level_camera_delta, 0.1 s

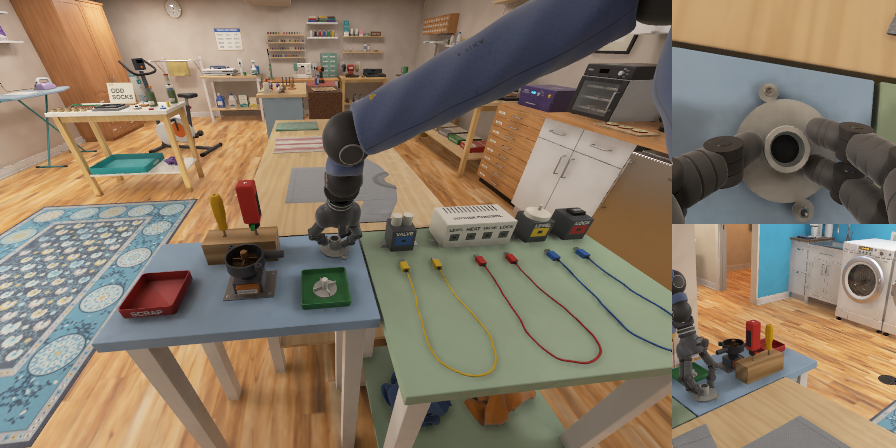R -6 460 609, -8 90 42, 98 -1 20, 30, tips 0 -27 176, 15 25 178, -15 26 178. Base. Camera 501, 0 56 83, 100 0 0

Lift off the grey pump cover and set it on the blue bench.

R500500500500500500514t500493500i500508500m500508500 B500500500
